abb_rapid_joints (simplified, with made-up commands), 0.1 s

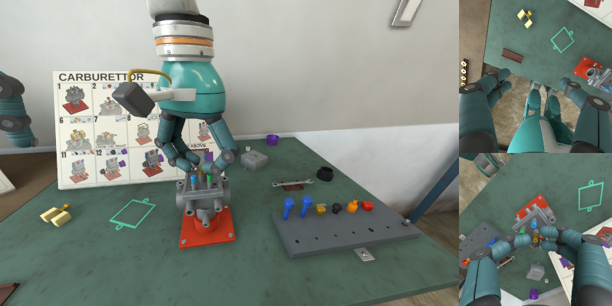R joints 93 34 -78 101 -92 84 -149, 402 4 142, 1 0 -100, 57 82 1, 13, tips 0 -15 129, 12 14 131, -12 15 131. L joints 89 79 -71 125 -81 85 -4, 369 235 219, 1 0 -100, 34 -94 0, 80, tips 0 49 146, 12 -48 146, -12 -48 146. Torso joints 480. Base. Head -9 29. Camera 198 -14 281, 87 -13 -48, -15 -99 0
T_ROB_R: MoveAbsJ [93.4,33.8,-77.7,101.0,-92.3,84.3,-149.2], v10, fine, tool0;
T_ROB_R: g_MoveTo 12.7;
T_ROB_R: Set_thumb [0.0,-15.3,129.1];
T_ROB_R: Set_index [11.5,14.1,130.7];
T_ROB_R: Set_middle [-11.5,14.8,130.7];
T_ROB_L: MoveAbsJ [89.4,79.3,-71.2,125.1,-80.5,85.5,-4.3], v10, fine, tool0;
T_ROB_L: g_MoveTo 80.0;
T_ROB_L: Set_thumb [0.0,49.1,145.7];
T_ROB_L: Set_index [11.5,-48.0,146.5];
T_ROB_L: Set_middle [-11.5,-48.0,146.5];
Set_torso [479.7];
Set_base [0.0,0.0,0.0];
Set_head [-8.6,28.6];

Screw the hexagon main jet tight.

T_ROB_R: MoveAbsJ [93.4,33.8,-77.7,101.0,-92.3,84.3,-149.0], v10, fine, tool0;
T_ROB_R: g_MoveTo 5.2;
T_ROB_R: Set_thumb [0.0,-10.8,129.1];
T_ROB_R: Set_index [11.5,9.6,130.7];
T_ROB_R: Set_middle [-11.5,10.4,130.7];
T_ROB_L: g_MoveTo 80.6;
T_ROB_L: Set_thumb [0.0,49.4,145.7];
T_ROB_L: Set_index [11.5,-47.7,146.3];
T_ROB_L: Set_middle [-11.5,-47.7,146.3];
Set_base [-0.1,0.0,0.0];
Set_head [-8.4,28.6];
